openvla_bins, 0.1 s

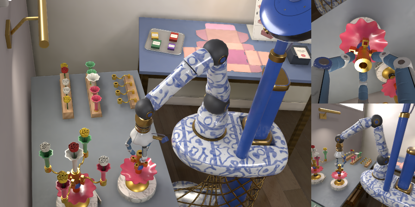R -62 202 1650, -10 73 68, -68 45 -58, 37, tips 0 -26 147, 23 14 146, -23 14 147. Base. Camera 1489, 10 -73 -68

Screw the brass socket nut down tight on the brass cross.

128 128 128 132 99 101 67 128 128 128 128 128 128 128 128 128 128 128 128
